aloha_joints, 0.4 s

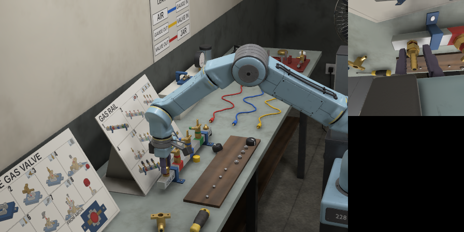R joints 71 52 -12 77 -3 60 -17, 190 -605 76, 1 0 -100, -100 -8 -1, 32. Torso joints 531. Base. Camera 1588 69 925, -84 -38 -39, -39 92 -5
[1.246, 0.916, -0.210, 1.349, -0.056, 1.053, -0.305, 0.45, 0.531, 0.000, 0.000, 0.000]

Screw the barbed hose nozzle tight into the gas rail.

[1.373, 0.880, 0.011, 1.407, -0.272, 1.000, -1.011, 0.45, 0.531, 0.000, 0.000, 0.000]
